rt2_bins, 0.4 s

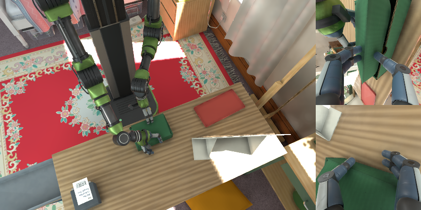R 648 -9 909, 39 44 -81, 31 -89 -33, 61, tips 0 -39 145, 12 38 147, -12 39 147. L 505 9 963, 74 -1 -67, -67 0 -74, 26, tips 0 21 144, 12 -22 146, -12 -22 146. Base. Camera 961 -149 2198, -38 18 -91, 40 92 1

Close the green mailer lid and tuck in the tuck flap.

0 128 128 128 128 128 128 131 128 128 128 128 128 128 128 128 128 128 127 128 128 128 128 235 128 129 128 128 129 128 128 129 128 128 128 128
